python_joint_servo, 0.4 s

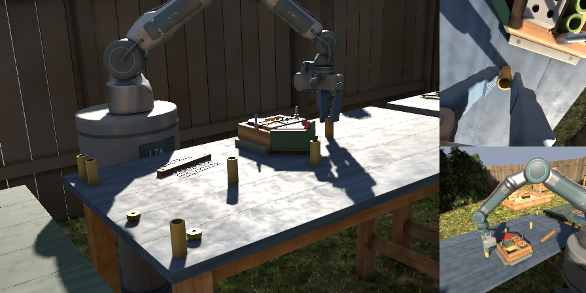R joints -42 49 81 0 49 -36, 514 429 821, 0 -1 -100, -98 21 0, 27. Torso joints 126. Base. Camera 1367 -916 1191, -68 68 -28, 71 70 -5
arm.servo_j([-0.728, 0.861, 1.421, -0.008, 0.858, -0.626])
arm.gripper.move(0.027)
torso.move(0.126)
base.move(0.000, 0.000, 0.000)

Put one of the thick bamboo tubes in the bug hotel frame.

arm.servo_j([-0.727, 0.840, 1.420, -0.008, 0.880, -0.627])
arm.gripper.move(0.000)
